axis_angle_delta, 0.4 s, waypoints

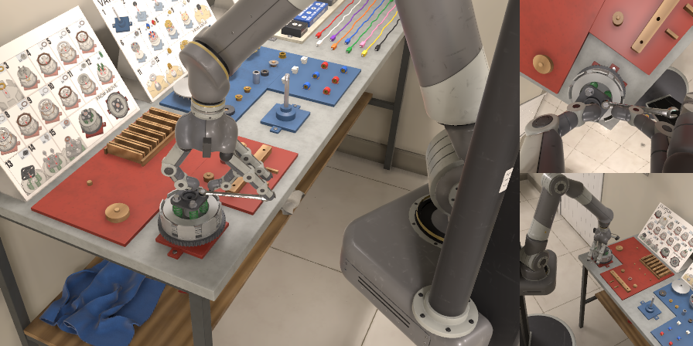R 441 260 117, 5 8 -100, -50 -86 -9, 15, tips 0 -20 158, 30 125 157, 0 18 160, -30 125 156. Base. Camera -366 689 862, 65 -45 -61, -57 -82 1

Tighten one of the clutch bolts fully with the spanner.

position: 0.1 0.0 -0.4; rotation: -0.11 0.10 -0.99 4.8; gripper: 1.5; thumb: 0.0 0.0 0.0; index: 0.0 0.0 0.0; middle: 0.0 0.0 0.1
base: 0.0 0.0 0.0
